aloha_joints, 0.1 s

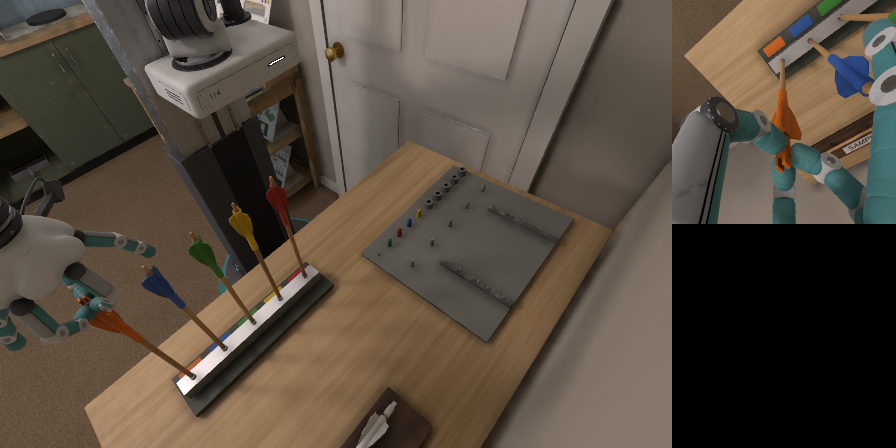R joints 47 37 80 1 62 -46, 489 -455 349, 1 0 -100, 100 -2 1, 8, tips 0 -11 132, 89 -29 145, 7 9 133, -8 10 132, -89 -29 145. Torso joints 829. Base. Camera 889 -357 718, -50 41 -76, 72 68 -11
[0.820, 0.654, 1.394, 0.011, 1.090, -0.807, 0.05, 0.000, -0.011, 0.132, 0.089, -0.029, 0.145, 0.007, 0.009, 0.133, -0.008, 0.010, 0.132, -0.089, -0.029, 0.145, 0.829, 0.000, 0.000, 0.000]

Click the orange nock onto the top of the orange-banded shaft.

[0.821, 0.648, 1.394, 0.011, 1.096, -0.808, 0.00, 0.000, -0.006, 0.128, 0.089, -0.029, 0.145, 0.003, 0.005, 0.128, -0.005, 0.007, 0.129, -0.089, -0.029, 0.145, 0.829, 0.000, 0.000, 0.000]
